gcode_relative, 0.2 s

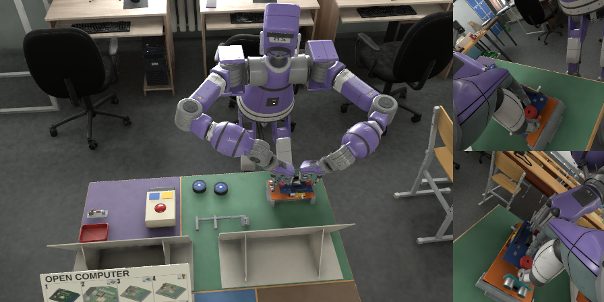R 452 -22 80, 0 0 -100, 1 100 0, 14, tips 16 26 124, 16 68 125, 6 43 69, -10 41 61. L 452 82 80, 0 0 -100, 52 85 0, 17, tips 15 -24 125, 15 -69 125, 7 -43 74, -10 -40 66. Base. Camera 1549 -324 1363, -71 5 -70, 8 100 -1

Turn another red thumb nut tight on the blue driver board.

T1 G91 G1 X-0.6 Y0.8 Z0.0 A0.0 B0.0 C0.0 S0.0
T1 M100 (thumb) 0.1 3.1 -1.1
T1 M100 (index) 0.2 -4.7 -1.3
T1 M100 (middle) 0.4 0.0 -1.9
T1 M100 (ring) 0.0 0.4 -1.5
T2 G91 G1 X0.1 Y0.7 Z0.0 A0.0 B0.0 C0.0 S16.8
T2 M100 (index) 0.3 -1.0 -0.1
